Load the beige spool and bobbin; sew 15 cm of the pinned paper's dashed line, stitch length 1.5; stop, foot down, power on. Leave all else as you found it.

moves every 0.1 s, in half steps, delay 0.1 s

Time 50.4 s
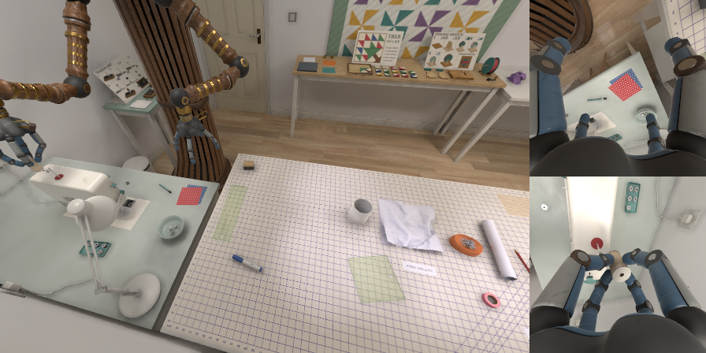C549 R249646407499596472427480435029t500477679i525500679m500525679r476500679e248625521 L399687469499600500600501503195t500610679i610500679m500390679r390500679e457621556

R504512528
R501514514
R498516506
R498518502
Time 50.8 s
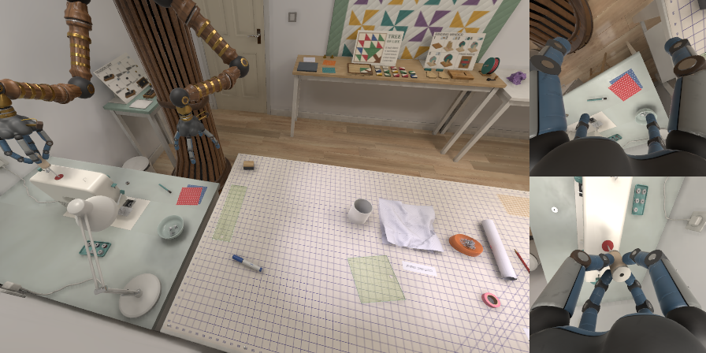C549 R250649412500597474427482435029t500477679i525500679m500525679r476500679e249627524 L399687469499600500600501503195t500610679i610500679m500390679r390500679e457621556

R498522502
R498528504
R498538504
R498546504
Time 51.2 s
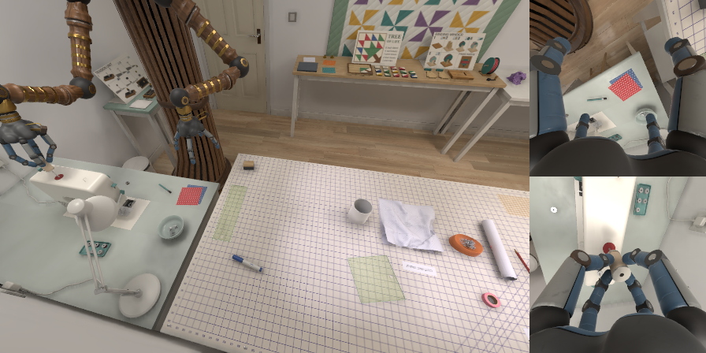C549 R250654412500597474427483434029t500477679i525500679m500525679r476500679e249629526 L399687469499600500600501503195t500610679i610500679m500390679r390500679e457621556

R498544504
R498536504
R498526502m503481491r517500491
R498518502
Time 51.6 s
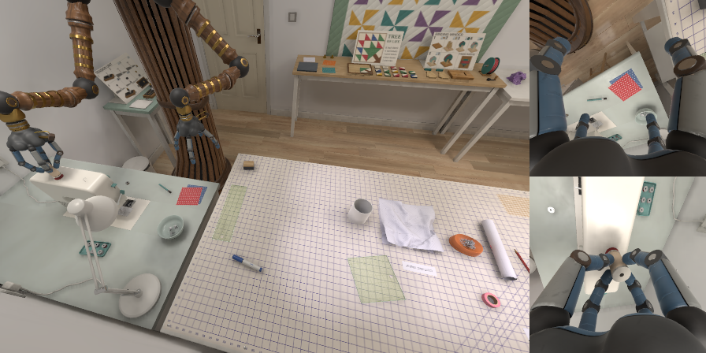C549 R250664412500597475427483434029t500477679i525500679m500525679r476500679e250631529 L399687469499600500600501503195t500610679i610500679m500390679r390500679e457621556

hold
hold
R498504504t500507497i490500496m501490496r509500496
Rt500499500i499500500m500499500r500499500
